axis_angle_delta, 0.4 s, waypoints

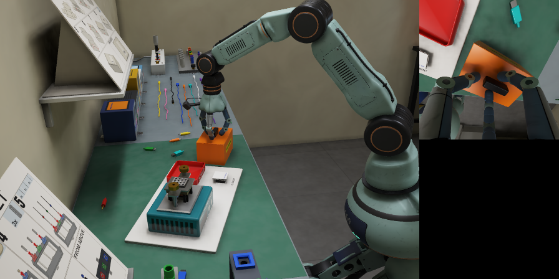R 426 -299 896, 0 -3 -100, -36 -93 3, 36, tips 0 -26 146, 23 13 146, -23 13 146. Base. Camera 558 987 1469, -8 -90 -42, -99 11 -4

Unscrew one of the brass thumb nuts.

position: 0.7 2.1 3.4; rotation: -0.01 -0.02 -1.00 1.5; gripper: 4.4; thumb: 0.0 -0.3 0.0; index: 0.3 0.2 0.0; middle: -0.3 0.2 0.0
base: 0.0 0.0 0.0
